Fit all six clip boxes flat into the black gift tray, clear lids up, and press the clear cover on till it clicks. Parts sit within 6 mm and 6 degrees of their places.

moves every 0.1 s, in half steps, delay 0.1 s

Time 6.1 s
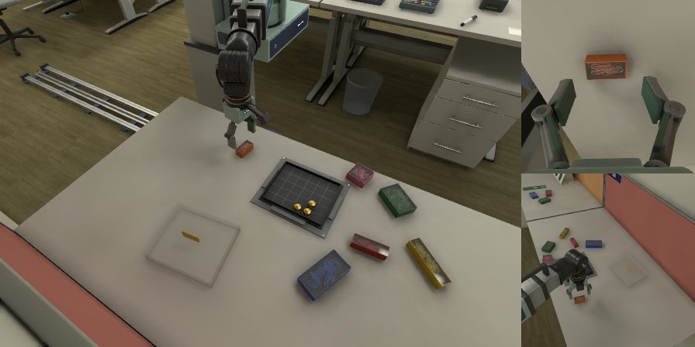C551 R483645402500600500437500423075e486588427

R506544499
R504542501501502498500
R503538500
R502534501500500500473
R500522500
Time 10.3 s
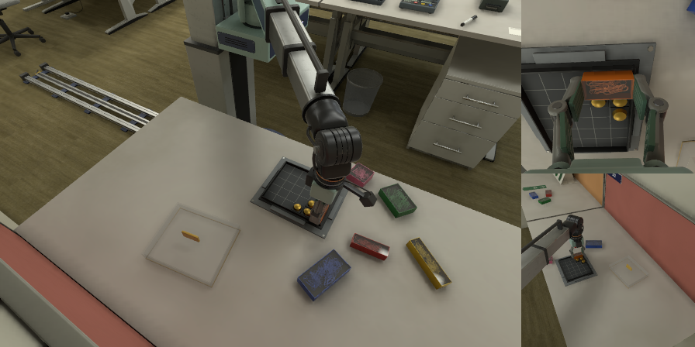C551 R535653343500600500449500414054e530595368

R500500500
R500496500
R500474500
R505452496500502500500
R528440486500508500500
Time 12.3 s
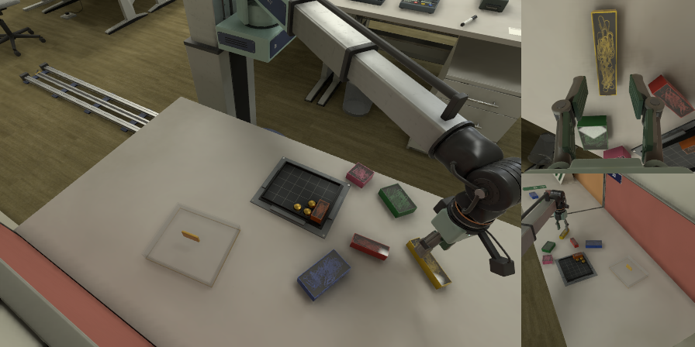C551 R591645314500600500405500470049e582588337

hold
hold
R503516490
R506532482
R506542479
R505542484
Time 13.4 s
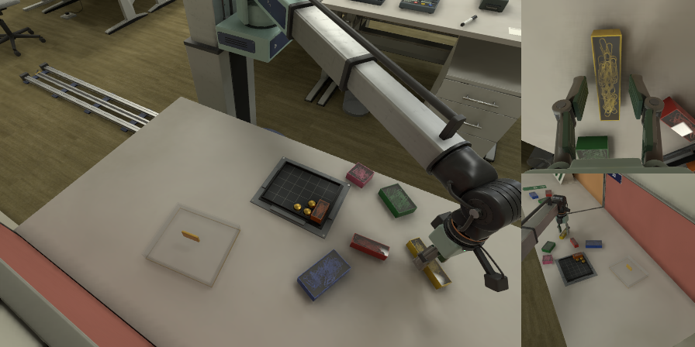C551 R592654310500600500405500470043e583596334

R500502500
hold
R500498500500500500494
R500476500
R496448505
R475424526500492500500
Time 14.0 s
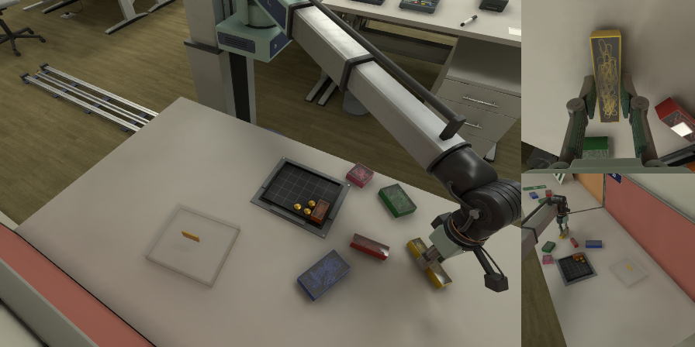C551 R592653310500600500405500470026e583596334

R452418554500484500500
R423438585500468500500
R403460607501458498500
R391482621500450500500
R386494624500450500500
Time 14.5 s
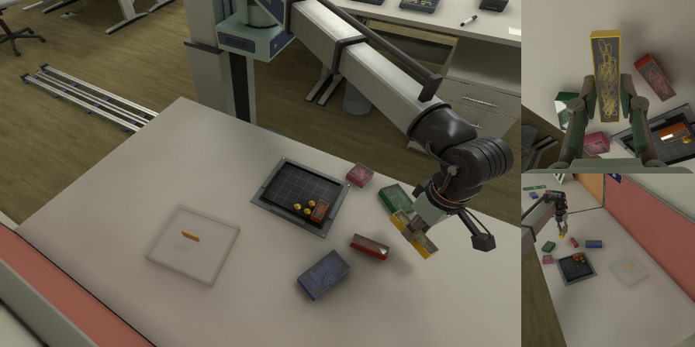C551 R580640324500600500411500454026e573584345

R386498627502450501500
R383500627502450501500
R386502627502448501500
R386504627500450500500
R393508617500456500500
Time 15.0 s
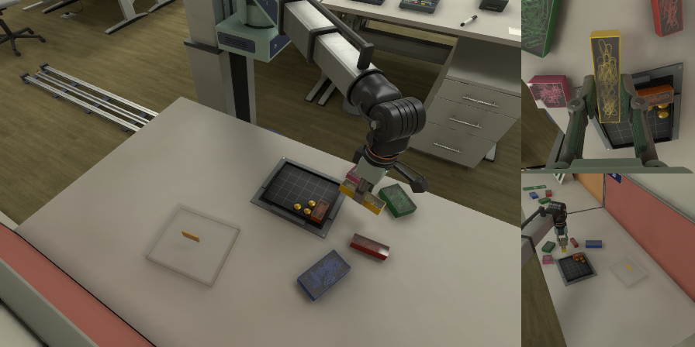C551 R557640349500600500433500426026e552584371

R403514607500464500500
R421520588
R439522567502488501500
R461518541
R481510521
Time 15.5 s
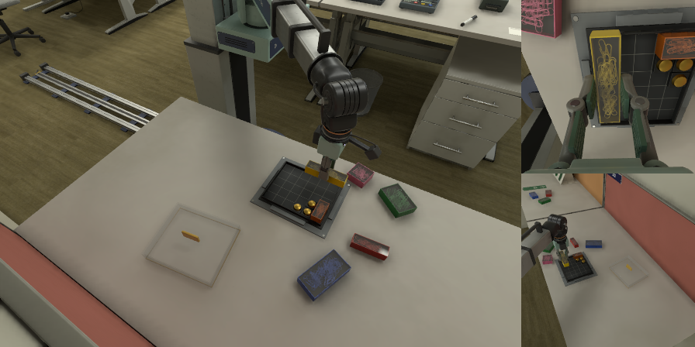C551 R540644368501600500449500414026e534586392

hold
hold
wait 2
R500504500
R500510500499502502500
R500518500
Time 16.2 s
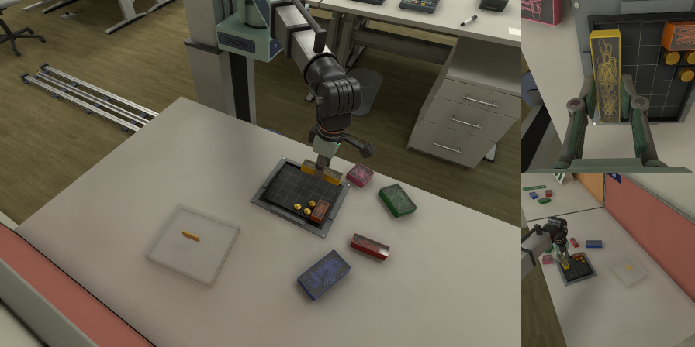C551 R538644370500600500449500414026e533587394

R500526500
R500530500
R500532500
R500530500
R500524500
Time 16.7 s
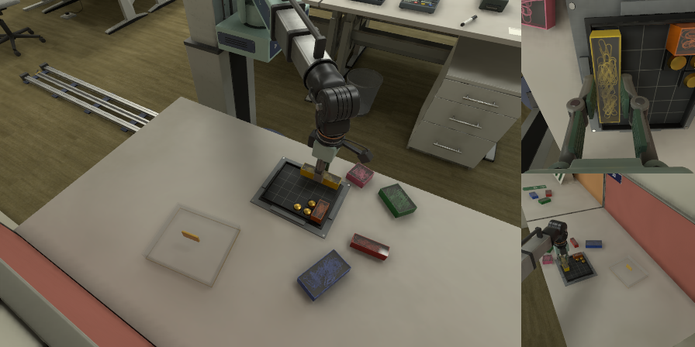C551 R538649370500600500448500414026e533592394

R500516500
hold
hold
hold
R500502500500500500510
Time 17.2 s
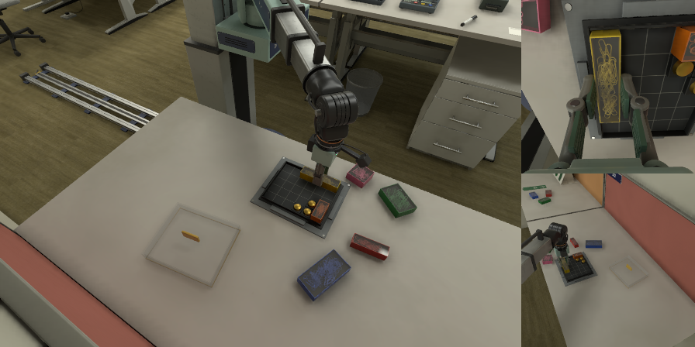C551 R538653370500600500448499414026e533594394

R500500500500500500509
hold
R500500500
R500496500
R500476500
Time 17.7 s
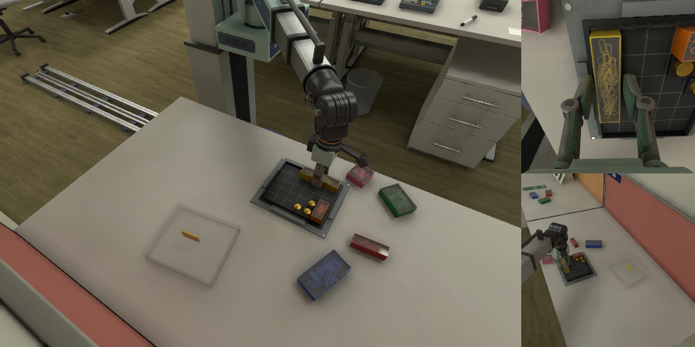C551 R538653370500600500448499414035e533594394

R502452494
R515440466500498500500
R533444430500496500506
R551462390501494498500
R564480363501492498510
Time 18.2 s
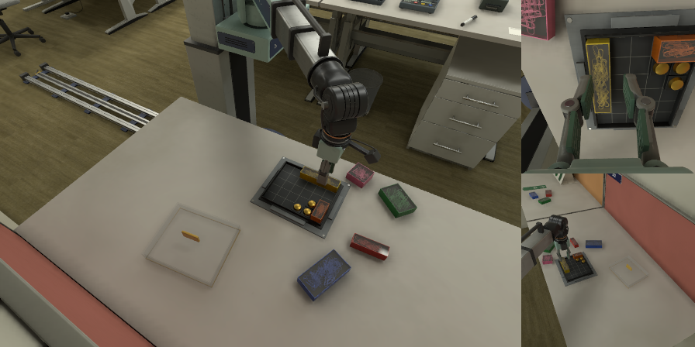C551 R541644364500600500449499414037e535588390

R571492350500492500500
R574500346500490500500
R568506354500492500500
R563510364500494500500
R552514389500496500500
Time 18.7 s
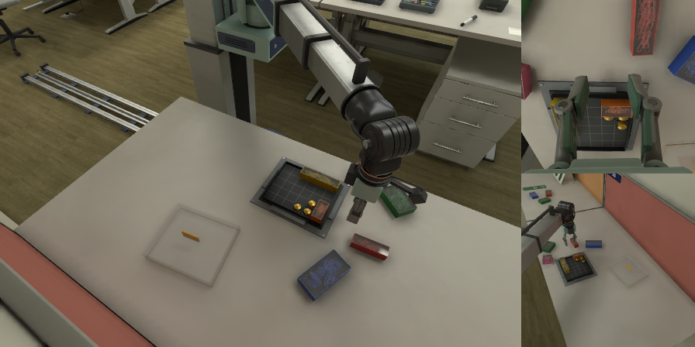C551 R555643334500600500454500411045e547586361

R542516414498498499503
R525512447
hold
hold
hold
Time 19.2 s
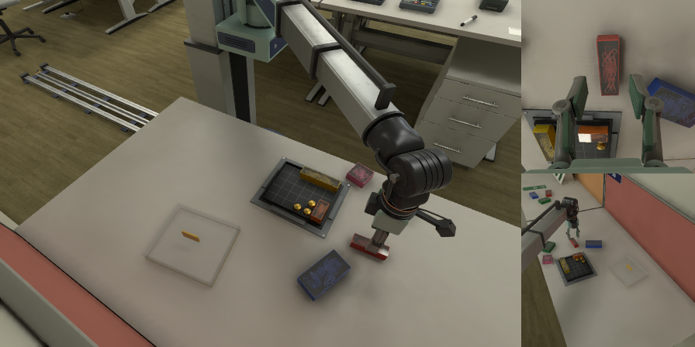C551 R561645320500600500455500410048e555588345

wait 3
R500518500
R500534500
R500544500
R501542498
R500538500
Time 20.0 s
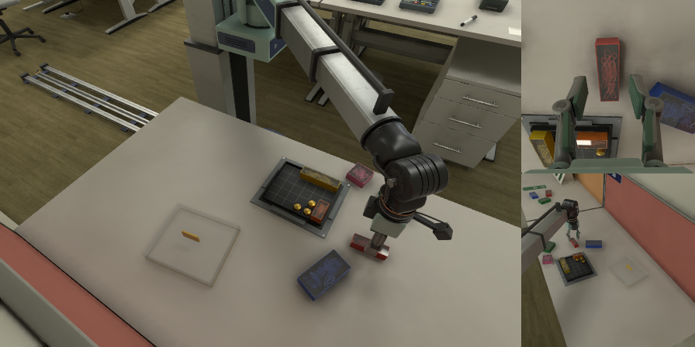C551 R561649320500600500455500410048e555591344

R500532500502500501472
R500522500
hold
hold
R500500500
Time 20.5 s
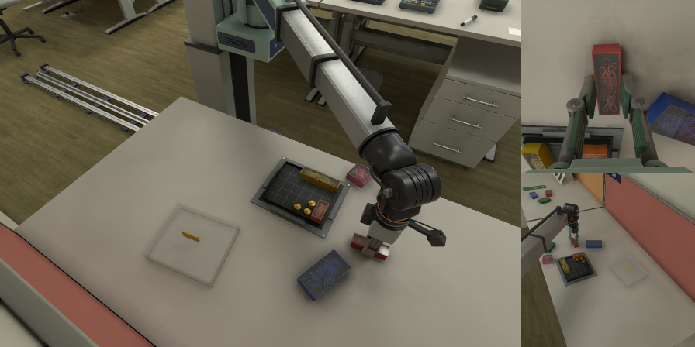C551 R561654320500600500455500410026e555596344

R500478500
R496452502
R472426517
R445418536
R411436558498504499500
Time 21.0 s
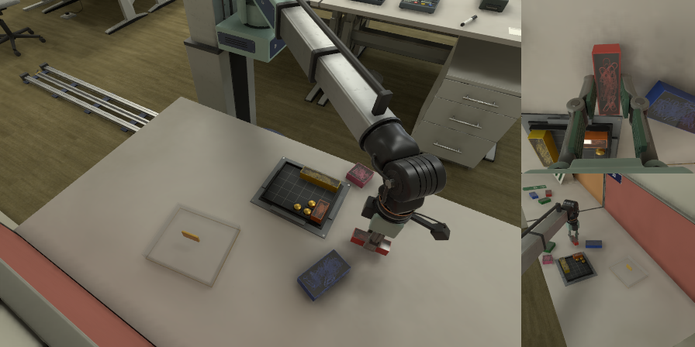C551 R559647321500600500455500411026e554591345

R388460575500506500500
R372482586500508500500
R364494590
R363500592500506500500
R364504590500506500500
